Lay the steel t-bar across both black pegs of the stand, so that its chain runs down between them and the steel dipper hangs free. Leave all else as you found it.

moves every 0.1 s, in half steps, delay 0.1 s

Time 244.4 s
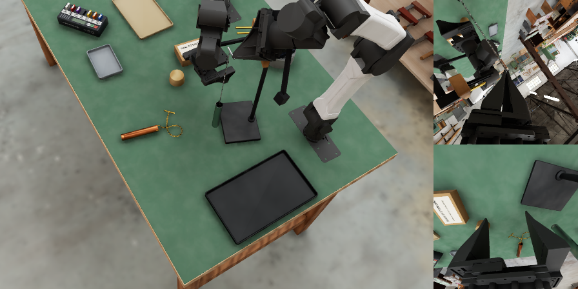C562 R517765452500600505549504413075 L522692409423550540437431465002

hold
hold
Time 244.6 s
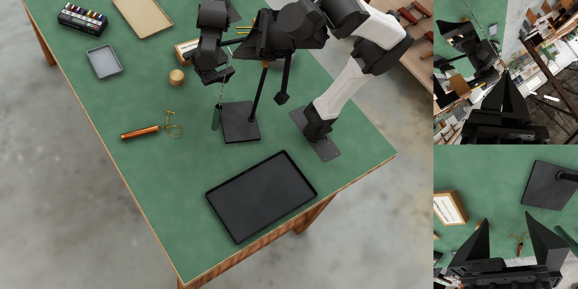C562 R517765452500600505549504413075 L522692409423550540437431465002

hold
hold
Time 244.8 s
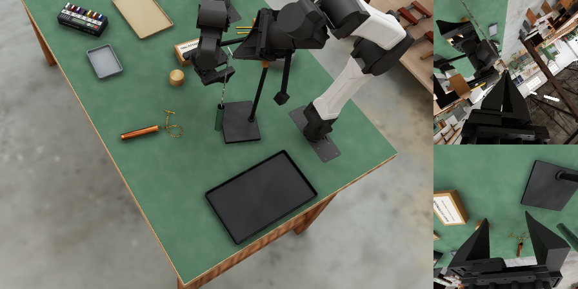C562 R517765452500600505549504413075 L522692409423550540437431465002

hold
hold
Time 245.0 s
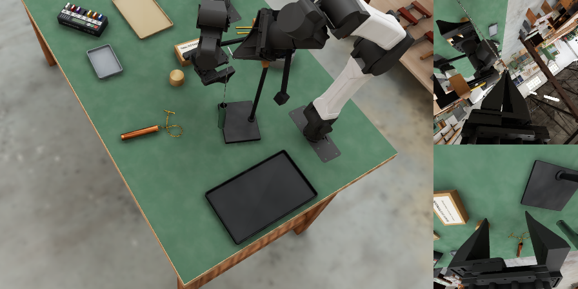C562 R517765452500600505549504413075 L522692409423550540437431465002

hold
hold
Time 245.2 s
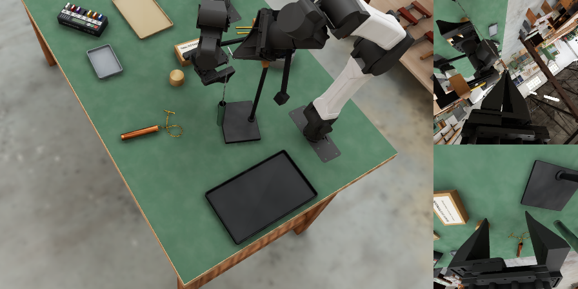C562 R517765452500600505549504413075 L522692409423550540437431465002

hold
hold
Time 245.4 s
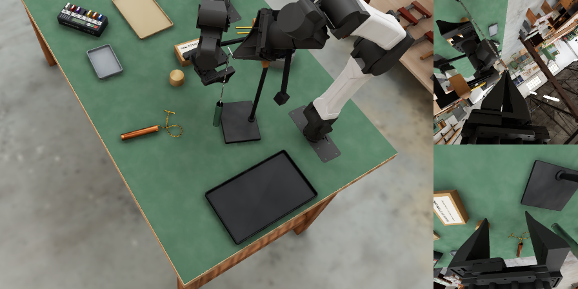C562 R517765452500600505549504413075 L522692409423550540437431465002

hold
hold
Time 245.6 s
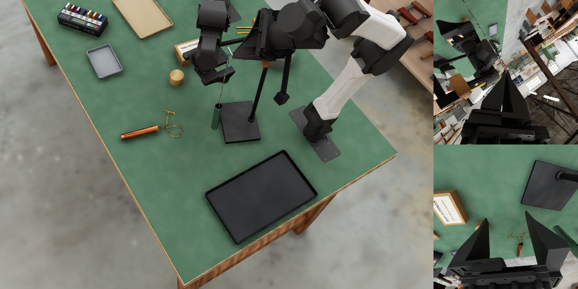C562 R517765452500600505549504413075 L522692409423550540437431465002

hold
hold
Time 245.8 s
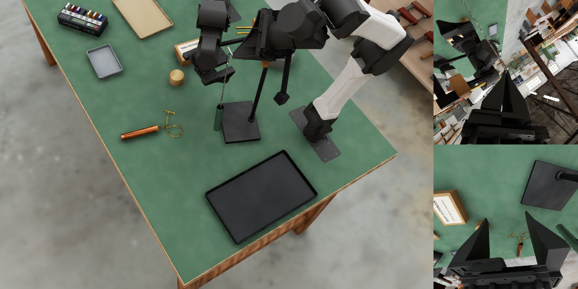C562 R517765452500600505549504413075 L522692409423550540437431465002

hold
hold
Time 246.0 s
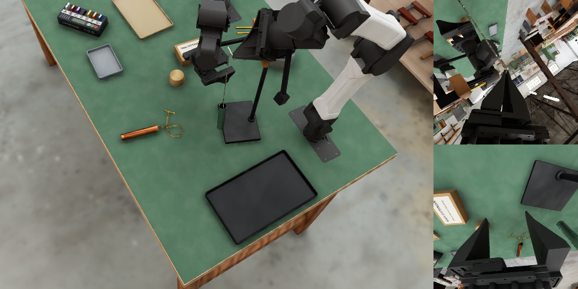C562 R517765452500600505549504413075 L522692409423550540437431465002

hold
hold
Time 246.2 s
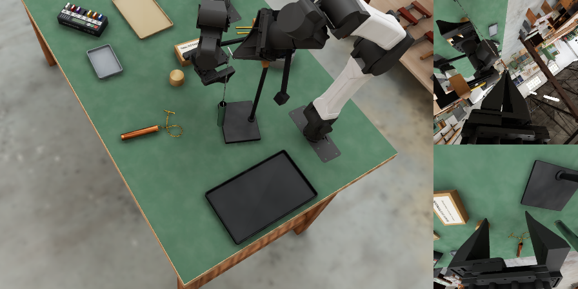C562 R517765452500600505549504413075 L522692409423550540437431465002

hold
hold
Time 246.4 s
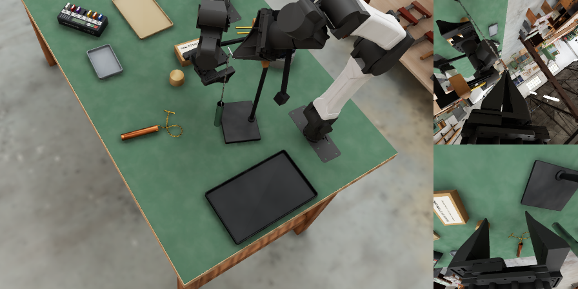C562 R517765452500600505549504413075 L522692409423550540437431465002

hold
L507488500499500504500
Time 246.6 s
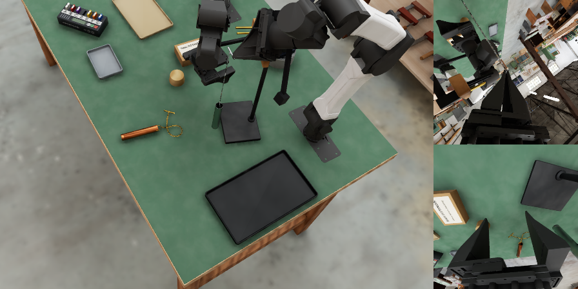C562 R517765452500600505549504413075 L522692409423550540437431465002

L516486505
L524486505500502503500
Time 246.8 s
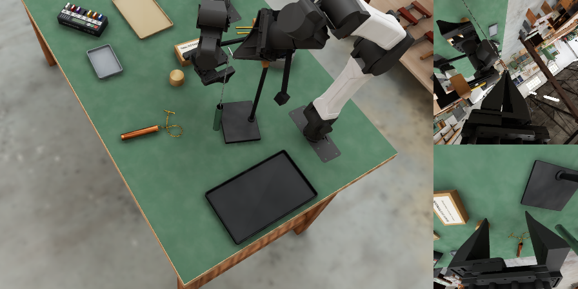C562 R517765452500600505549504413075 L523692409423550540437431464002

L524484505499502504500
L525488506499502504500
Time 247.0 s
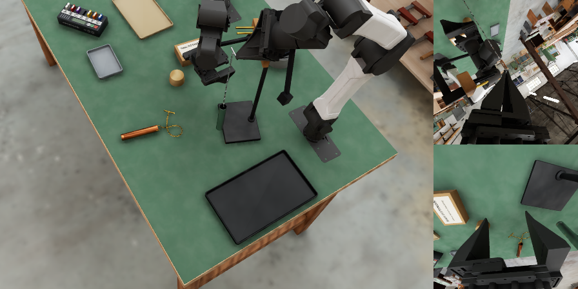C562 R517765452500600505549504413075 L525692409424551541436432464002

L526496509500502503500
L529498508
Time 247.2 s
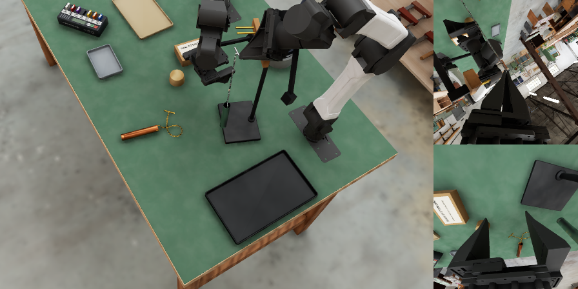C562 R517765452500600505549504413075 L527692409424550541436432464002

L529502508
L526504509
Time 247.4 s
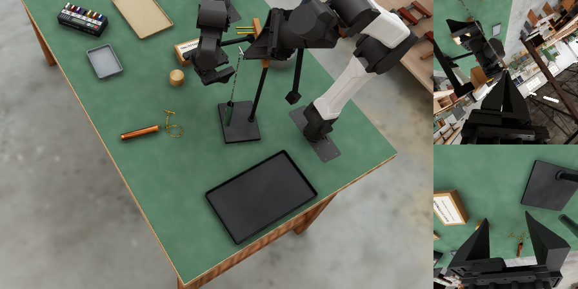C562 R517765452500600505549504413075 L530692410424550541436432464002

L521506508
L514502505498502503500
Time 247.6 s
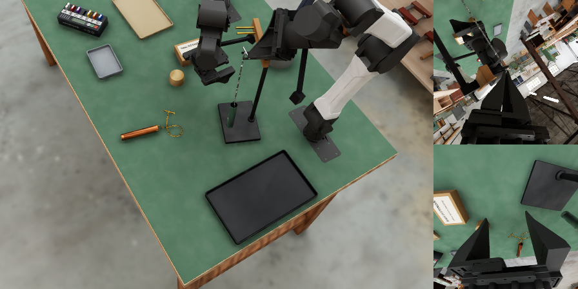C562 R517765452500600505549504413075 L532693410424550541436432464002

L506500502498502506500
L502500501498502506500
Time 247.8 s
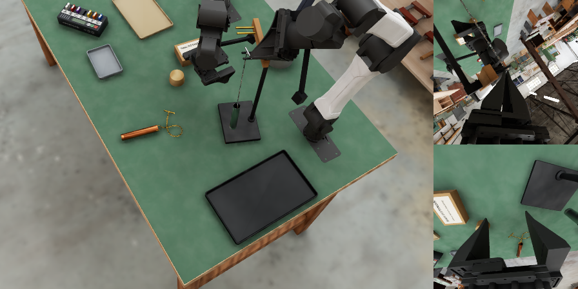C562 R517765452500600505549504413075 L532693410423550540437431465002

L502502501
hold
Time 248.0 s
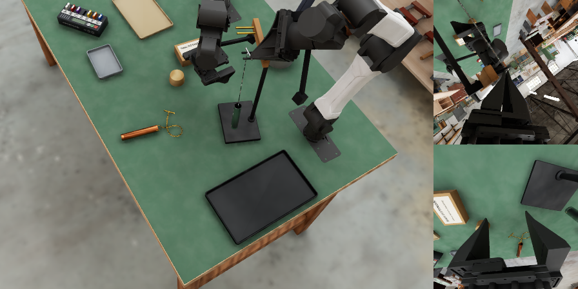C562 R517765452500600505549504413075 L533693410423549540438430465002

hold
hold
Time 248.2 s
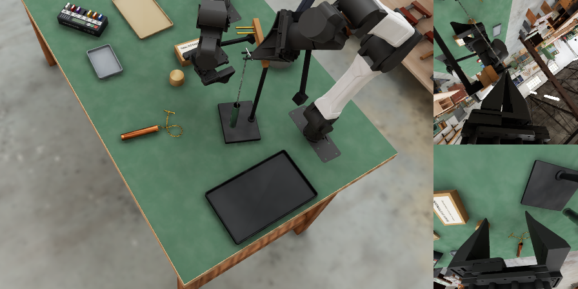C562 R517765452500600505549504413075 L533693410423549540438430465002

hold
hold
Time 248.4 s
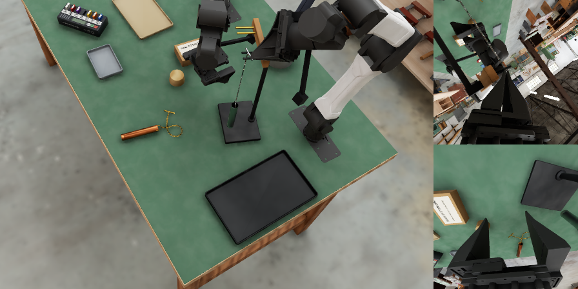C562 R517765452500600505549504413075 L533693410423549540438430465002

hold
hold
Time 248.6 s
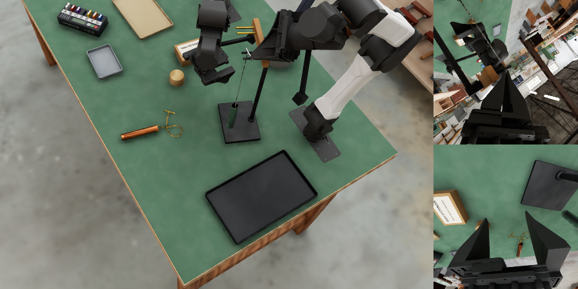C562 R517765452500600505549504413075 L533693410423549540438430465002

hold
hold
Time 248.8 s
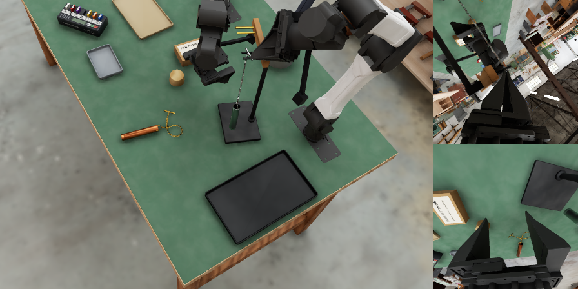C562 R517765452500600505549504413075 L533693410423549540438430465002

hold
hold
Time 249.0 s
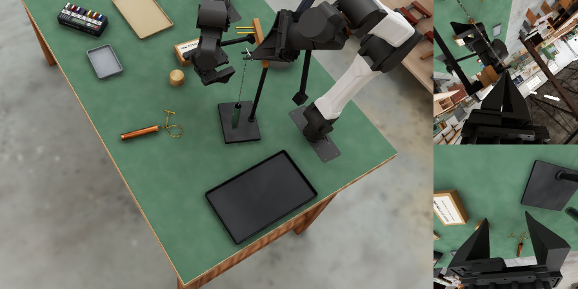C562 R517765452500600505549504413075 L533693410423549540438430465002

hold
hold
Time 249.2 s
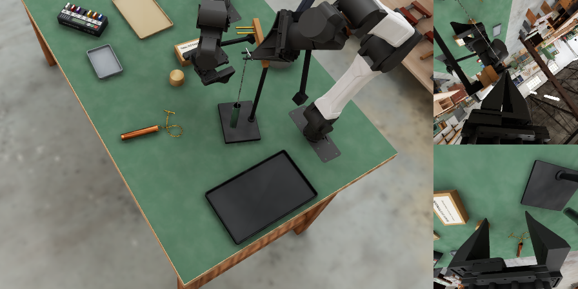C562 R517765452500600505549504413075 L533693410423549540438430465002

hold
hold
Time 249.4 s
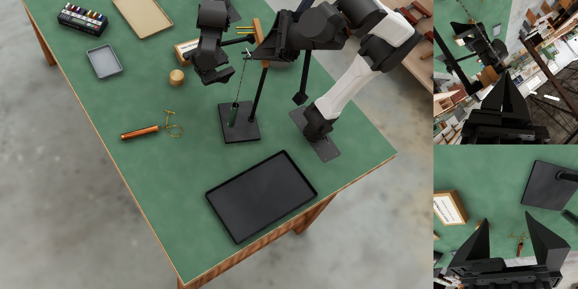C562 R517765452500600505549504413075 L533693410423549540438430465002

hold
hold
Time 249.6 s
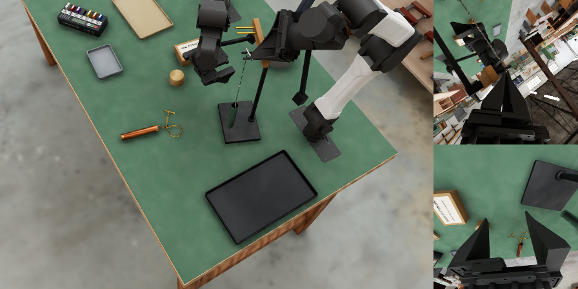C562 R517765452500600505549504413075 L533693410423549540438430465002

hold
hold
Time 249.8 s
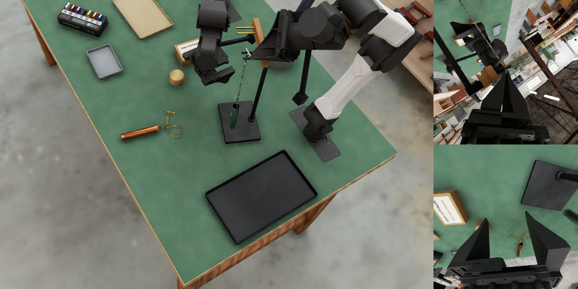C562 R517765452500600505549504413075 L533693410423549540438430465002

hold
hold
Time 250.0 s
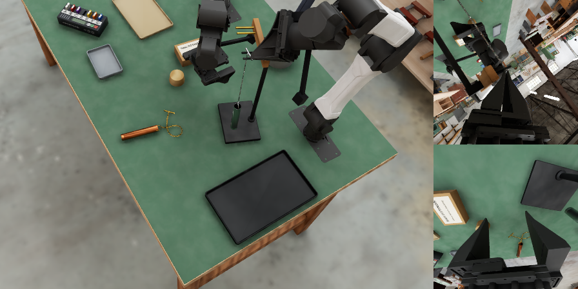C562 R517765452500600505549504413075 L533693410423549540438430465002

hold
hold
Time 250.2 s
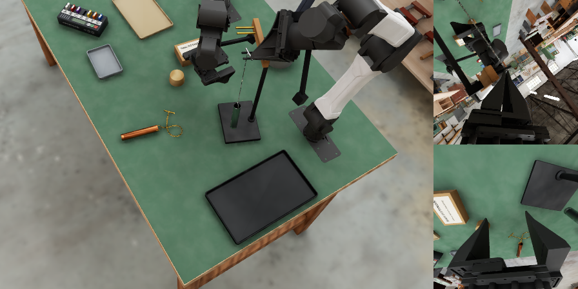C562 R517765452500600505549504413075 L533693410423549540438430465002

hold
hold
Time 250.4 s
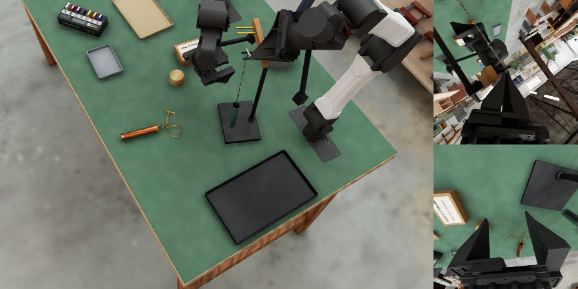C562 R517765452500600505549504413075 L533693410423549540438430465002

L500500503502502501510
L500502500500500500500
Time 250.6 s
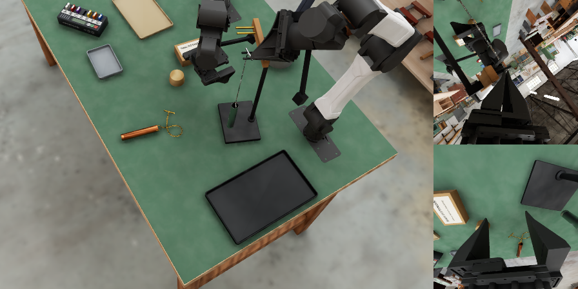C562 R517765452500600505549504413075 L532693409422548539439429466012

hold
L504506501504498495500
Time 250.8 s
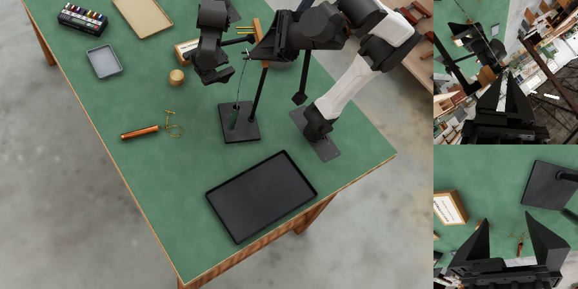C562 R517765452500600505549504413075 L532693410422548539439429466012

L502500494512490494500
L501492486519480491503
